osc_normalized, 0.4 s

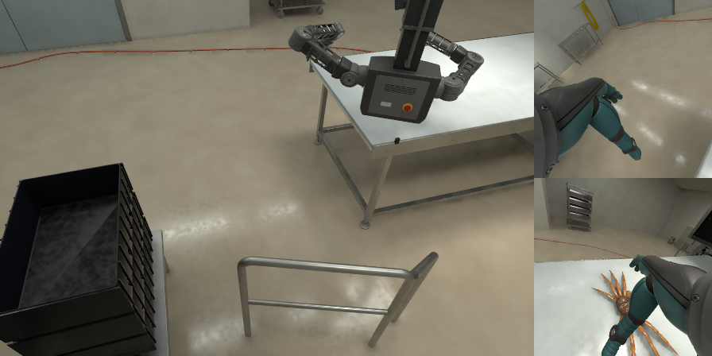R 629 -33 1170, 21 24 -95, 96 -24 16, 96, tips 15 -36 106, 21 130 107, 4 130 108, -13 130 104. L 398 476 1132, 10 -4 -99, 6 -100 4, 96, tips 15 12 123, 21 -106 124, 4 -106 125, -13 -107 122. Base. Camera -1698 213 2171, 67 19 -71, 28 -96 0

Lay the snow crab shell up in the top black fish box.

[0.174, -0.202, -0.285, 0.186, -0.060, -0.395, -1.00, 0.000, 0.000, 0.000, 0.000, 0.000, 0.000, 0.000, 0.000, 0.000, 0.000, 0.000, 0.000, 0.000, 0.000, 0.000, 0.000, 0.000, 0.000, -1.00, 0.000, 0.000, 0.000, 0.000, 0.000, 0.000, 0.000, 0.000, 0.000, 0.000, 0.000, 0.000, 0.000, 0.000, 0.000]
